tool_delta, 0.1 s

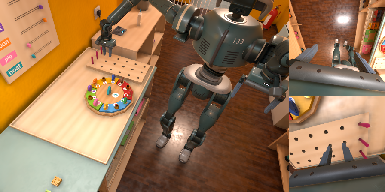R -179 787 1059, 0 100 1, -95 0 33, 31. L 429 474 426, 0 100 0, -83 0 55, 110. Base. Camera 911, 7 75 66, 100 -10 0

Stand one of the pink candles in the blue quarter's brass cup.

R452515498500499501500 L500500500 B500500500
